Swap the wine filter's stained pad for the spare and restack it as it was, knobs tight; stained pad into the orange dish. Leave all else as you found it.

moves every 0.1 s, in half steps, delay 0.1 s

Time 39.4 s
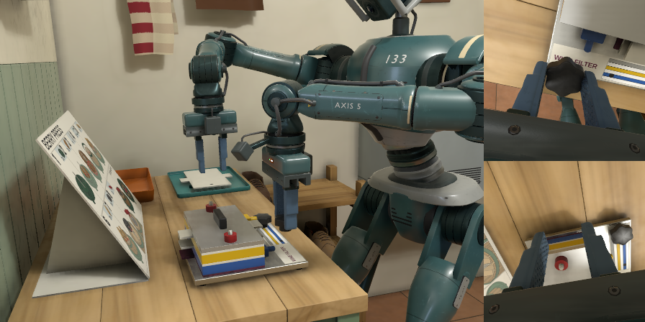C513 R478564488500600500596500527036e482497563 L515576435500600500481500598036e585523409

R506506401500500498500 L508546502498600502500
R505506403 L504542501500588502500
R506506411 L502534500500568500500
R505504431 L500526500500540500500
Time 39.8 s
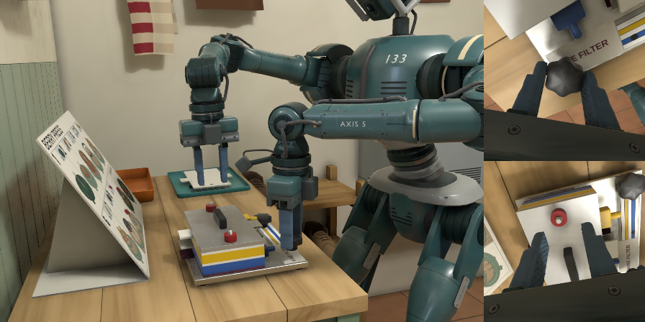C513 R479565467501600501596499527036e487501541 L517585436500600500550500586036e586527408

R502502455 L498516500500514500514
R501500478 L500506500500502500500
hold
L500500500
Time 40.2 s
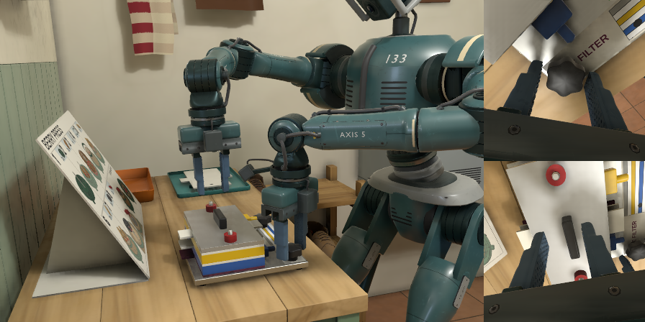C513 R480565457500600500596500527036e493504530 L517589436500600500565499576050e586529409

hold
hold
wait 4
R498498500
hold
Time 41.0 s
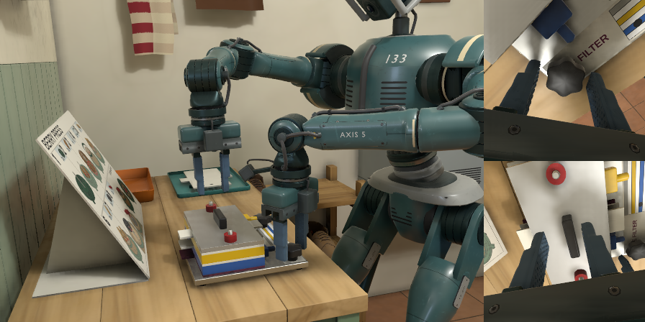C513 R480565457500600500596500527036e493503530 L517589436500600500565500576050e586529409

hold
hold
R507502485 L500478500
R514504472500498500500 L500454498500498500493
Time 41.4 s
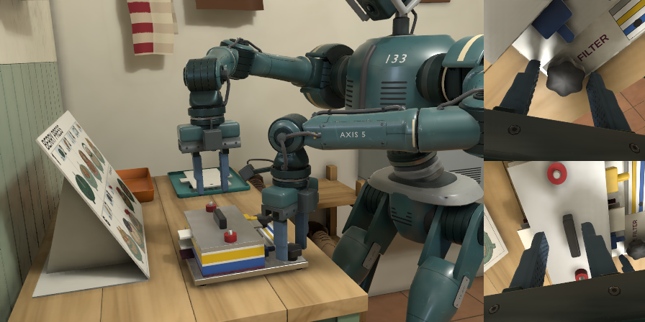C513 R480565456500600500596500527036e493503530 L517589436500600500565499576050e586529409

R515518469 L502434482500486500500
R512536474 L503428460500468500500e517464489
R506548483 L503444423500436500500e528468486
R501548494 L506464393500410500500e530482486
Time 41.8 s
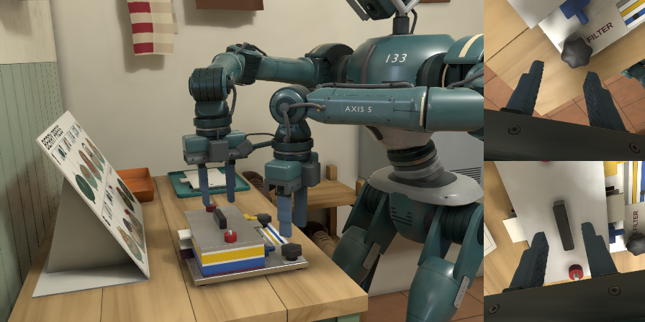C513 R483570450500600500596500528036e497507524 L517575430500600500551500586043e588523407

R500540500 L507478385500404498500e529488488
R500526500 L506484399500416498500
R500514500 L505488423500436500500
L503490449500456500500
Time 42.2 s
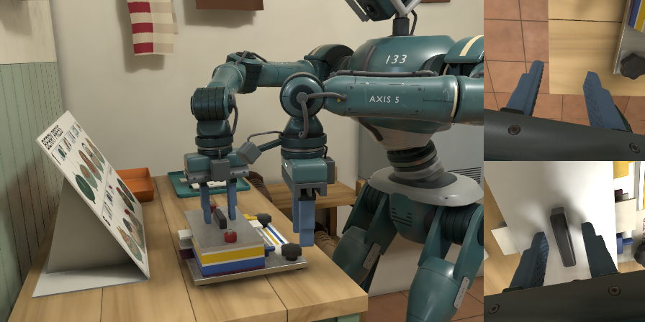C513 R483578450500600500596500528036e497511523 L519570407500600501487499599043e593520405

L501496476498478500500
L499500494498494500500
hold
L500500500
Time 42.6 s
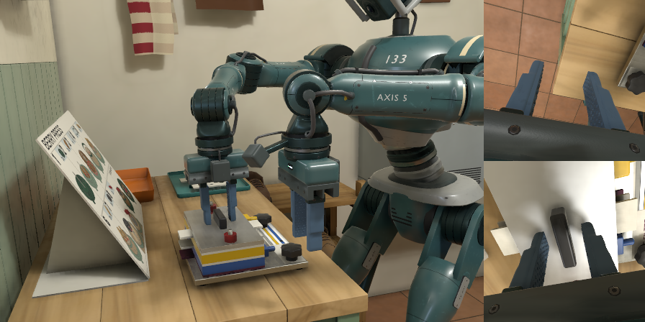C513 R483578450500600500596500528036e497512523 L519569402500600500473500596043e594519405

hold
R500500498500502500500
R500500498500504500464
R500500498500504500500
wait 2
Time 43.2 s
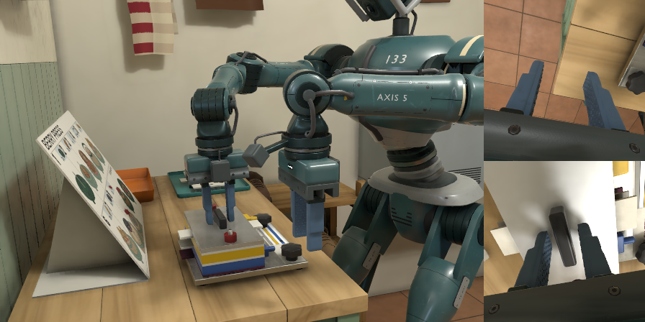C513 R483578450500600500597500526025e497512523 L519569402500600500473500596043e594519405

hold
hold
R500498500
R500492500
R502482500
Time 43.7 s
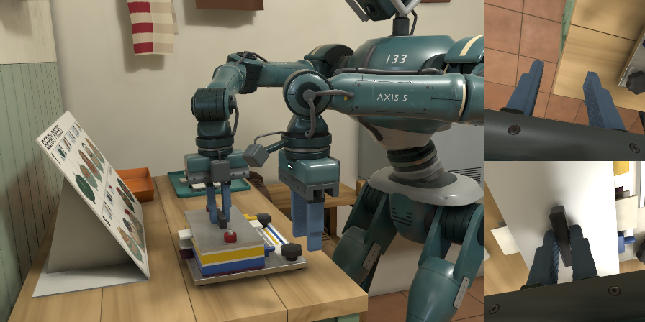C513 R483578450499600500597501526014e497512523 L519569402500600500473500596043e594519405

R500468500
R500460500
R500462500
R500468500
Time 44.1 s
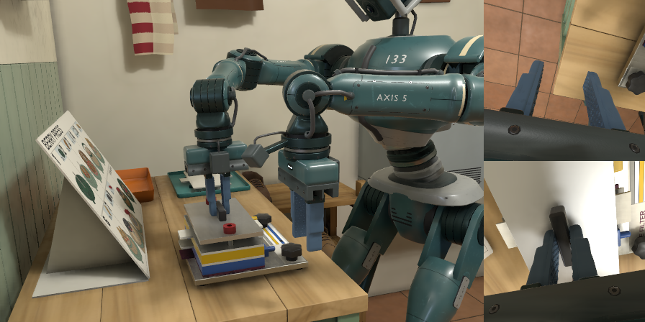C513 R483573450500600500597500526014e497509523 L519569402500600500473500596043e594519405

R502478500
R502488500
hold
hold
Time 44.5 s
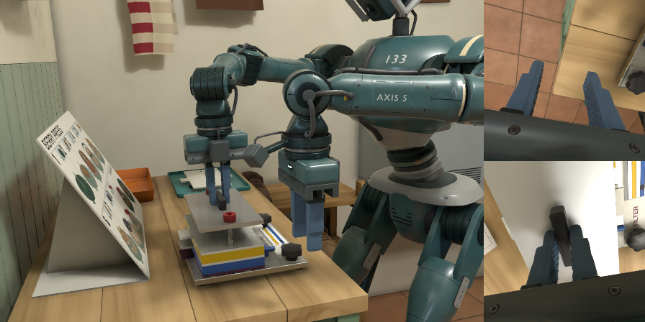C513 R483569450500600500597500526014e497507523 L519569402500600500473500596043e594519405

R491496521
R482496543
R473496566e458478567
R470496579e458474579
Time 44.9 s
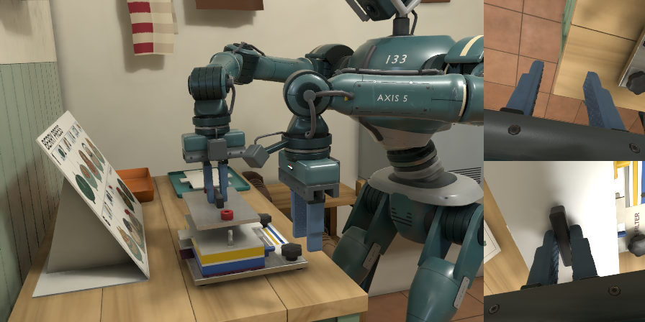C513 R481569454500600500597500526014e494506528 L519569402500600500473500596043e594519405

R466496589
R465494591
R465496591
R465496591
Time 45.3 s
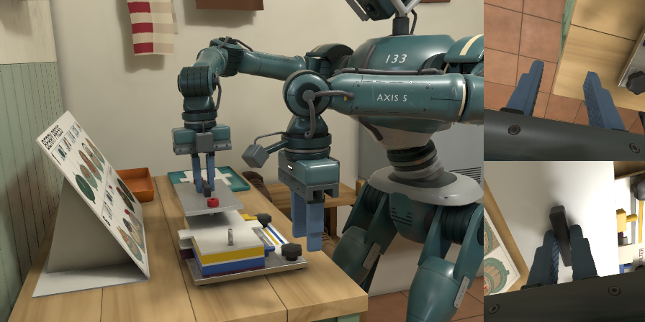C513 R474569472500600500597500526014e485502546 L519569402500600500473500596043e594519405

R465496591
R463496590
R463502590
R468514581500500500500
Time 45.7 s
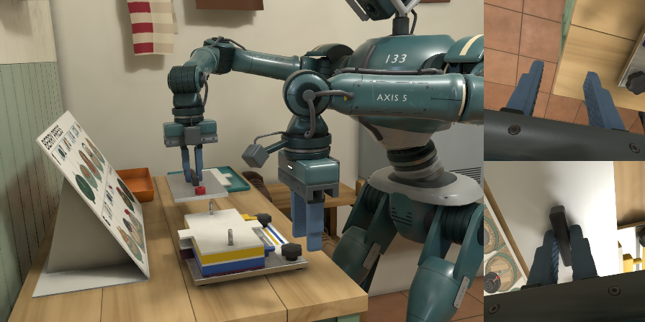C513 R466569492500600500597500526014e481501565 L519569402500600500473500596043e594519405

R477546556e496516544
R489576530e496526520
R496584509e495532497
R499578504
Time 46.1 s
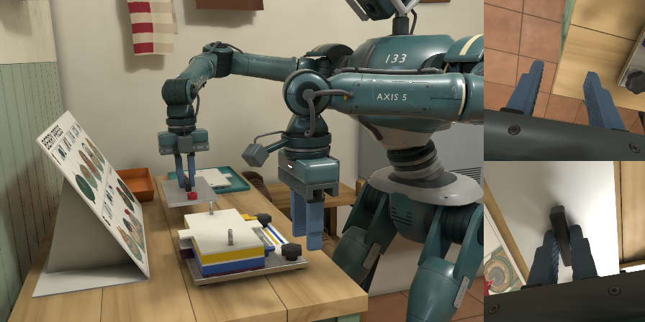C513 R461578505500600500597500526014e480505575 L519569403500600500473500596043e594519405

R500556500
R500536500
R500518498
R502510500500500502522
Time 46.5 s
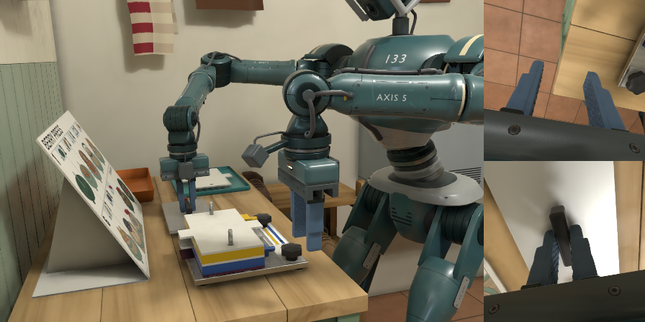C513 R461592505500600500597500526014e479511574 L519569402500600500473500596043e594519405

R502504500500500500500
R500502500
hold
hold
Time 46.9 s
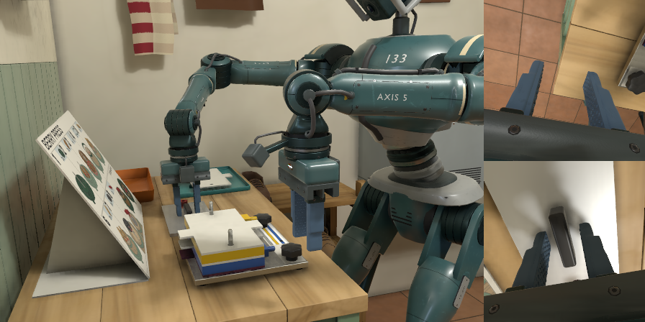C513 R461593505500600500597500526036e479512573 L519569402500600500473500596043e594519405

hold
R502480500
R502458498500500500507
R508434492500494500500
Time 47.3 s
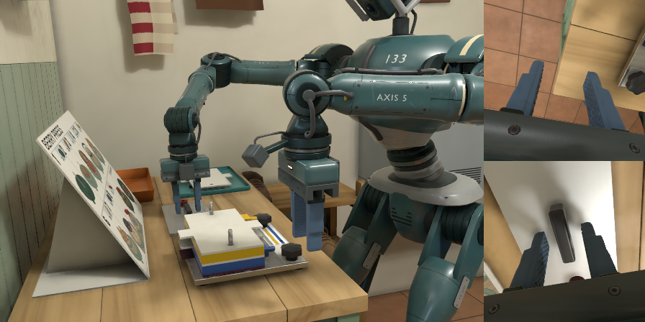C513 R461590505500600500597500526036e479511573 L519569402500600500473500596043e594519405

R519424480500484500500
R538440459500452500500
R554466440500418500500e504482454
R565482429500404500500
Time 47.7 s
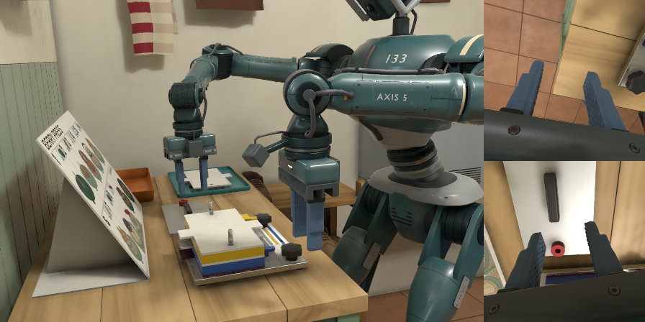C513 R467577499500600500587500549043e480505572 L519569403500600500473500596043e594519405

R570488424500402502500
R570492424498404502500
R568492423498406500500
R566492427500410500500
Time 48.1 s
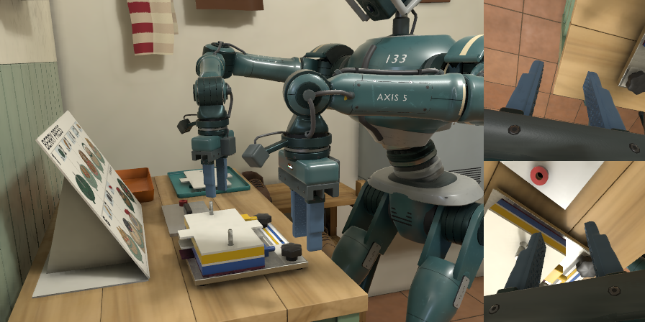C513 R482575482500600500533500595043e481505558 L519569402500600500473500596043e594519405

R560492434500416500500e522498431
R548494449498434500500
R533496464498456500500
R514498483500478500500
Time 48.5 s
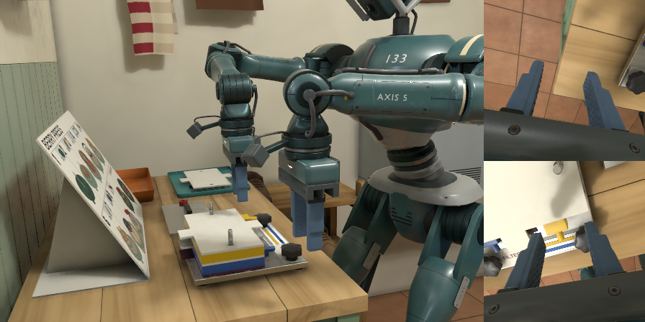C513 R494573469500600500478500598043e485505544 L519569402500600500473500596043e594519405

hold
R500500500
hold
R500502500
R504516499
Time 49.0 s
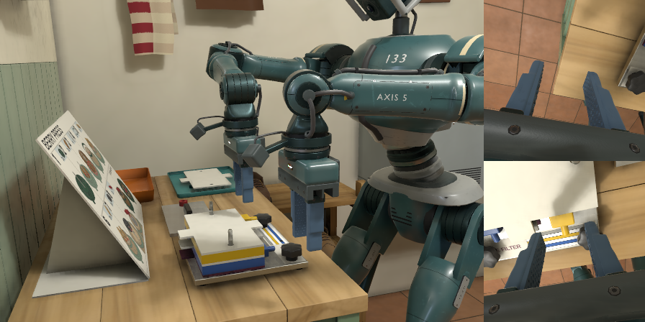C513 R495573468500600500472500596043e486505541 L519569402500600500473500596043e594519405

R509534498500502500500
R506546499
R500550500
R500544500
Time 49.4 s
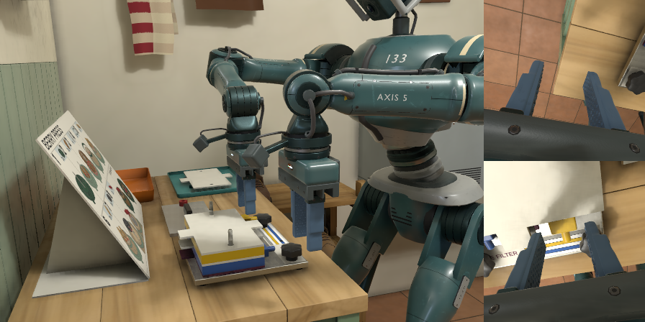C513 R496579468500600500473500596043e486508540 L519569402500600500473500596043e594519405

R500528500
R498514500
hold
R500500500
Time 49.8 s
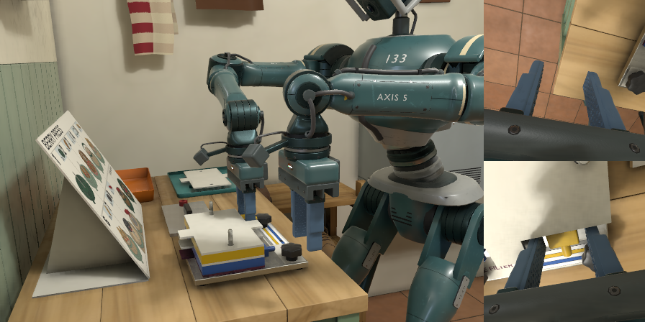C513 R496586468500600500473500596043e486512540 L519569402500600500473500596043e594519405

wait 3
R500500498
R498500498500500500460
R498500498500498500460
R500500500500498500460
